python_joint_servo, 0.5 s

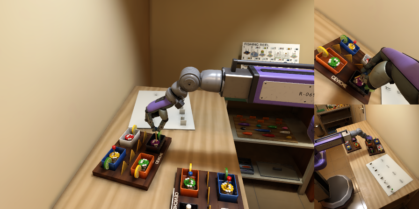R joints -4 91 61 -5 -54 8, 702 51 136, 0 0 -100, 100 -4 0, 3, tips 16 37 121, 23 53 120, 6 58 123, -8 29 64, -17 31 56. Torso joints 687. Base. Camera 536 736 599, 20 -86 -46, -97 -23 1
arm.servo_j([-0.073, 1.589, 0.061, -0.082, -0.949, 0.136])
arm.gripper.move(0.003)
arm.move_thumb(0.016, 0.037, 0.121)
arm.move_index(0.023, 0.053, 0.120)
arm.move_middle(0.006, 0.058, 0.123)
arm.move_ring(-0.008, 0.029, 0.064)
arm.move_little(-0.017, 0.031, 0.056)
torso.move(0.687)
base.move(0.000, 0.000, 0.000)

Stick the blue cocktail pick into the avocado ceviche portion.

arm.servo_j([-0.242, 1.554, 0.095, -0.250, -0.949, 0.422])
arm.gripper.move(0.000)
arm.move_thumb(0.016, 0.047, 0.117)
arm.move_index(0.023, 0.050, 0.120)
arm.move_middle(0.006, 0.051, 0.120)
arm.move_ring(-0.008, 0.029, 0.063)
arm.move_little(-0.016, 0.031, 0.057)
